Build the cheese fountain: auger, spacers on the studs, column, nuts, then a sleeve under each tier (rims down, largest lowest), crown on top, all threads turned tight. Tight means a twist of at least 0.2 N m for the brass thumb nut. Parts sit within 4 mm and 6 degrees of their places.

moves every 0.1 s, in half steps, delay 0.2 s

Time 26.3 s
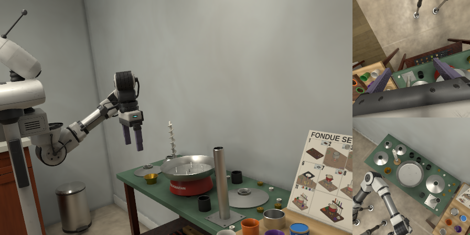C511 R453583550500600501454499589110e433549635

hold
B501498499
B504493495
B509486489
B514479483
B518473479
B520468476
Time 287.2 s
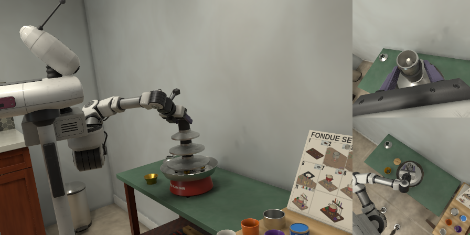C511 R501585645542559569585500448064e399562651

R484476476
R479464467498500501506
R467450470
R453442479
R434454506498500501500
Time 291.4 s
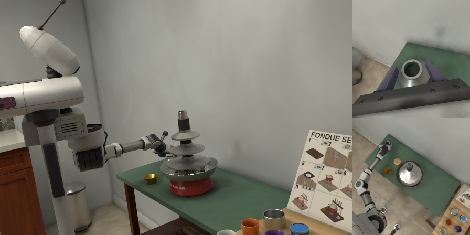C511 R477656755533559574591500459070e390614650

hold
hold
hold
hold
hold
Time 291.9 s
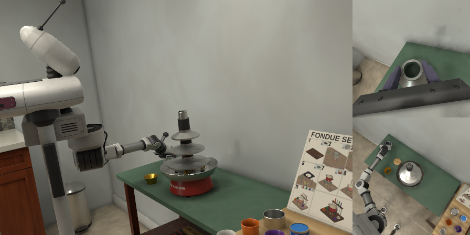C511 R477657755533559574591500459054e391614650

R500492500
R501480497
R502458493e489474504
R502438484
R507420463500502500500
R512410442
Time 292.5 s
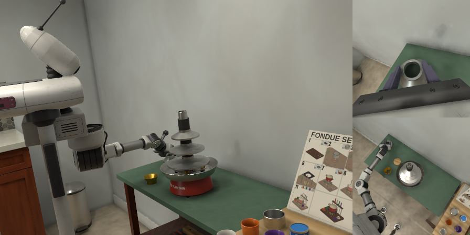C511 R477653754533559574591500459053e390612651

R514408426500502500500
R517406416500504500500
R519410411e469454497
R519408409500502500500
R519408409500504500500
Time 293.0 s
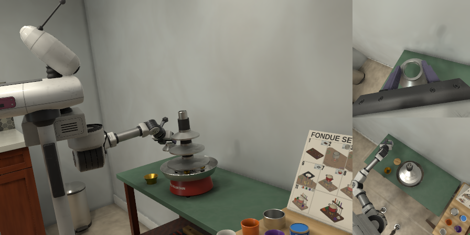C511 R480631739534559573590500457053e381603650

R517406412
R518406414
R518406414498502501500
R518404414498504501500
R518404414500504500500
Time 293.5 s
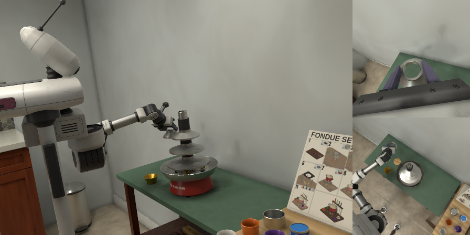C511 R485607715536559573590500456053e377590650

R520404413500504500500e510438498
R519404411e518432497
R519406409499502498500e522434496
R521410409499504498500
R522416406500504500500
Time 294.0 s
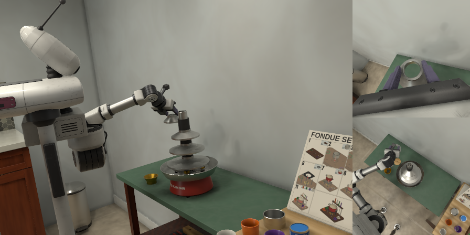C511 R489582693538559571588500453053e380574650

R521422400500504500500
R525436392500504500500
R526454389500504500500
R526478396500504500500
R522498406500504500500
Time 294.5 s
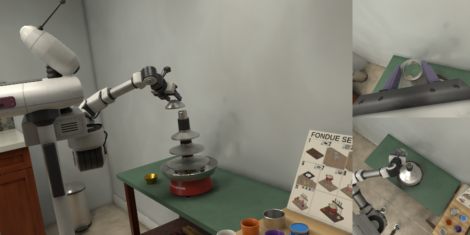C511 R494561667540559570587500450053e389559648

R517510427
R512514448498502501500
R507514469
R504508483
R503504492
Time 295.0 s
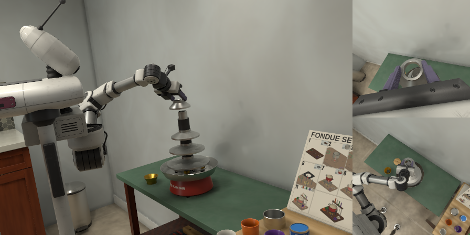C511 R499559645542559569586500448053e398551646

hold
hold
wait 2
R501506504
R503516507
R505526509
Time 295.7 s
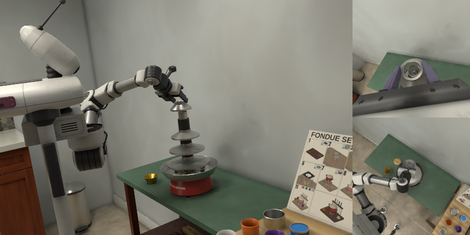C511 R500561642542560568585500448053e400550646

R506530510
R505530509
R503526507
R501522504
R500520500
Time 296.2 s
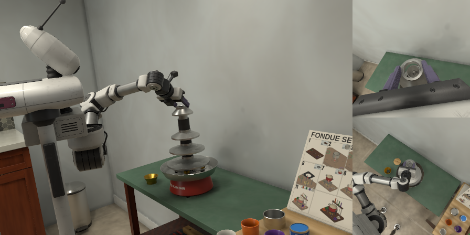C511 R501567645542559568585500448053e399553647

R500528500
R501536502
R500534500
R500526500
R500514500
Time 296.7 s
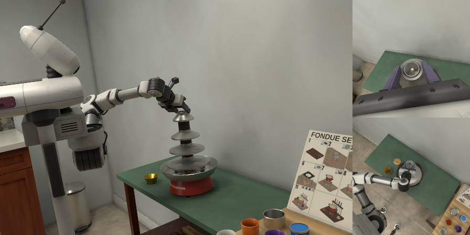C511 R501574645542559568585500448053e399556649

hold
hold
R501506502498500501513
hold
hold
hold
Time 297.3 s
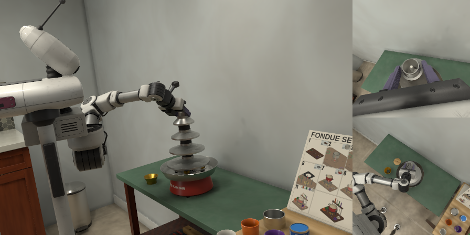C511 R501577645542559569585500448053e399557649

hold
hold
R497494493
R492488486
R484476476
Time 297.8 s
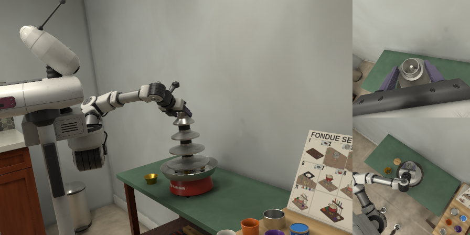C511 R501578645542559569585500448066e399558649

R476466471
R460460475498498501500
R443460486497496503525
R422482509493492505500
R409510531491490505500e409520486
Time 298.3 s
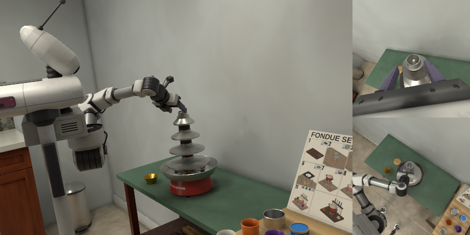C511 R494570639541560568586500449066e397554647

R409540552490488506500e393526477
R416560560488488507500e400542479
R428578564488488507500
R442588565489488504500
R452596564491488504500
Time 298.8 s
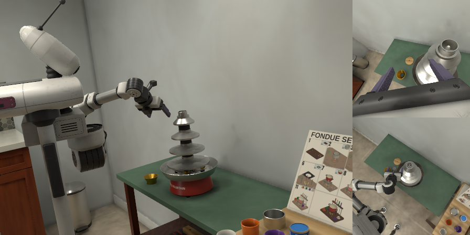C511 R472578650532568566590500457091e374560643

R457602560493490503500
R464608557493490503500
R469610553493488503500
R473612547493488503500
R473616542494488502500
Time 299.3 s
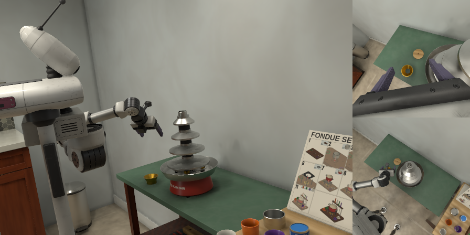C511 R461604666523574563594499466091e359579640

R475618535496488501500
R478618526498488501500
R480610516498488501500
R481598507500488500500
R485576501500490500500
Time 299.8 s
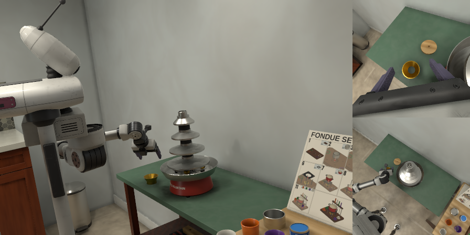C511 R454635675515577562597500476091e354595637

R490556497501492502500e504522499
R495534498501494502500e505508502
R497520499
hold
R500502500
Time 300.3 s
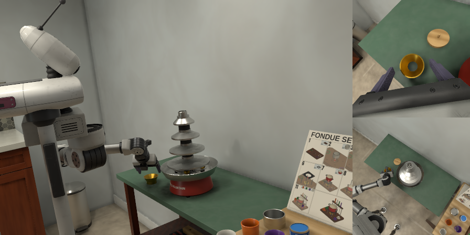C511 R451651675510577563599500484091e354604636

R500500500
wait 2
R500508506
R501516513
R502526516
R504530516502498499470
R502526512
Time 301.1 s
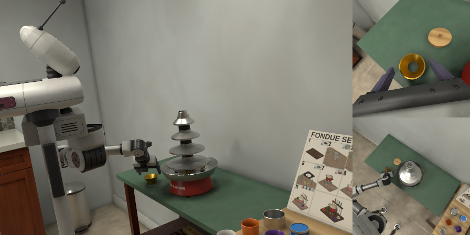C511 R451654677510577563599500484091e354605636

R500516506500500500500
R500506504
hold
hold
R500502500
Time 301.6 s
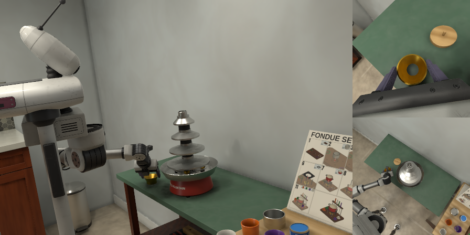C511 R452659679510576564599500484075e355608636

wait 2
R500494500
R500482500
R502458499
R503436497500502500500
R508412493500504500500
R515396490499506498500
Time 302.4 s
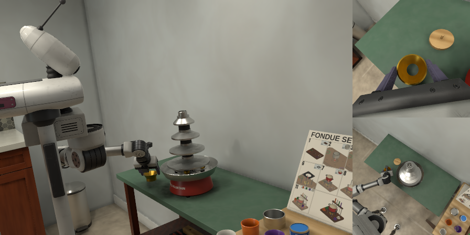C511 R452653679510577564599500484075e355606636

R524388484500510500500
R530384478500512500500
R535384474500514500500
R537386473502516499500e523436515
R540388472502516499500
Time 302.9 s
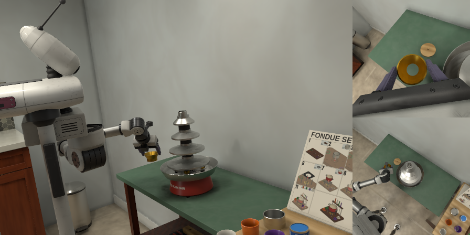C511 R457625675515577562597500476075e358593640

R542386469500516500500
R542388469500516500500
R542388469500516500500
R541388467500516500500
R545390466500516500500
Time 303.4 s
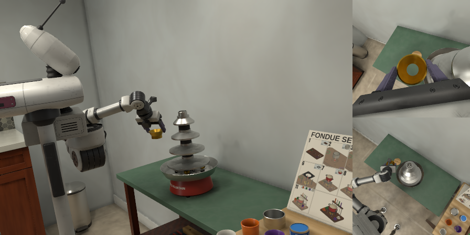C511 R468595667524577560593500462075e366576644

R548394464500516500500
R553398460501518497500
R561412453501518497500
R568430448500518500500
R574460448500516500500
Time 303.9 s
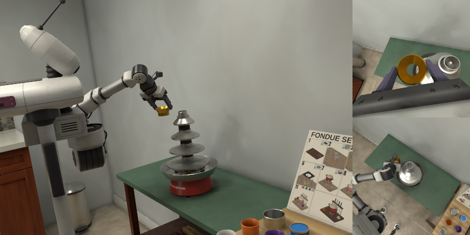C511 R481567657533576555586500449075e379560645

R571488451502514499500
R558508461502512499500
R540514472500508500500
R523514482499504498500
R512508491499502498500
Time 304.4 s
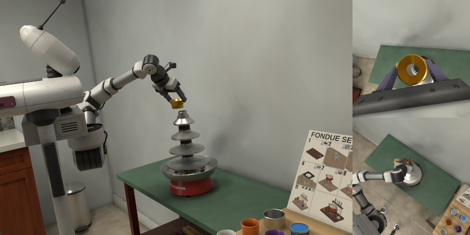C511 R498561645540576551579501438075e395551646

R505504496
hold
hold
R500500500
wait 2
R505502507
R509506512
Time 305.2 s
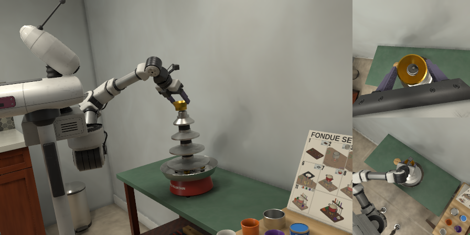C511 R500563643541576550578500437075e398551646

R505510509
R501512504
R500514500
R500516500
R500518500
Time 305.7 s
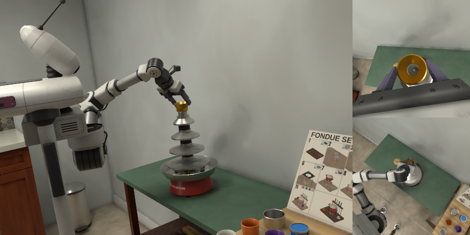C511 R501565645541576550578500437075e399552647

R500516500
R500510500
hold
hold
R500504500500500500513
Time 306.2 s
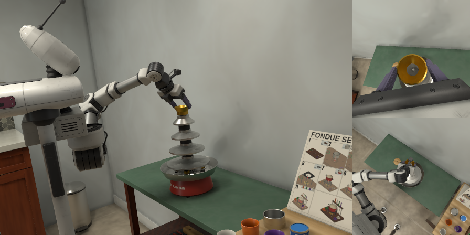C511 R502568645541576550578500437075e398554647

hold
hold
hold
R500500500498500501500
hold
hold
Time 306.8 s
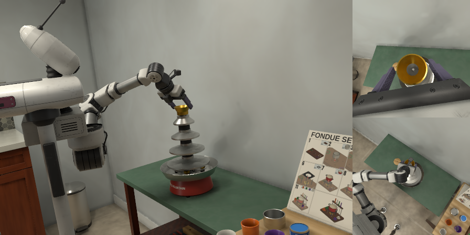C511 R502569645541576550578500437088e398554648

hold
R496494495
R491484488
R482472481
R469464475
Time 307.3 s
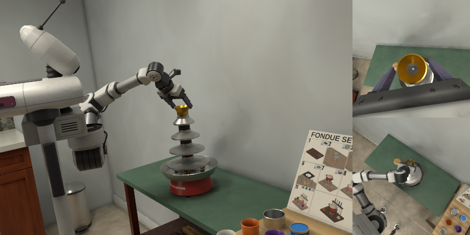C511 R501568644541576550578500437088e398554647

R442468467
R419476463e447504490
R407488463e437518492
R406496468e432522490
R420502475e429510482
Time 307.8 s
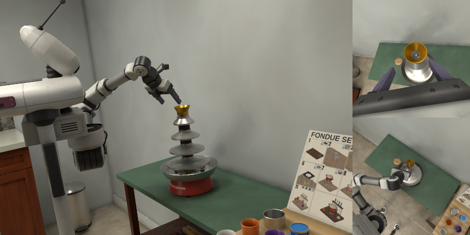C511 R487560636541576550578500437088e391551645

R439502481501500502500e434496474
R463502487e455492479
R480502493
hold
R496502500
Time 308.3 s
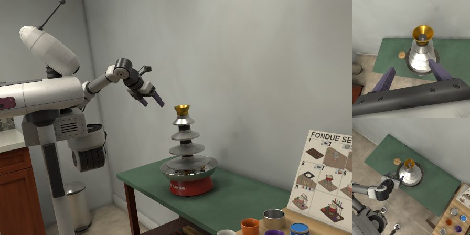C511 R471560630541576550577500437088e374553640

hold
R500500500
hold
hold
hold
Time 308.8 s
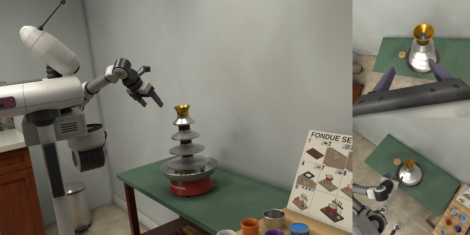C511 R470560630541576550578500437088e373554640

hold
hold
hold
hold
hold
